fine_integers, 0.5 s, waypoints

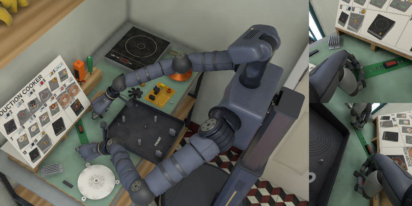R 649 135 840, 25 -7 -97, 27 96 0, 6, tips 18 32 106, 18 62 108, 6 44 74, -10 40 66, -21 39 60. L 604 317 836, 46 -38 -80, -62 -78 1, 3, tips 17 -33 107, 18 -58 108, 6 -45 62, -10 -43 56, -22 -42 51. Base. Camera 26 934 2253, 24 -57 -79, -87 -48 8
64869,13523,84040,3886,28579,-533,632,1753,3185,10634,1781,6239,10755,645,4394,7379,-957,4009,6598,-2115,3912,5969,60380,31717,83600,26380,-9199,8717,332,1715,-3331,10658,1827,-5788,10828,613,-4540,6243,-1028,-4333,5607,-2179,-4214,5083,0,0,0

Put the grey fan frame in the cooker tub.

64996,13374,83218,3967,28516,-481,157,1753,3685,10634,1787,5821,10831,641,4368,7488,-969,3988,6642,-2125,3816,6071,60376,31733,83515,26381,-9196,8716,0,1723,-3953,10269,1985,-4972,10374,612,-4540,6216,-1075,-4290,5539,-2159,-4203,5067,3,1,-5
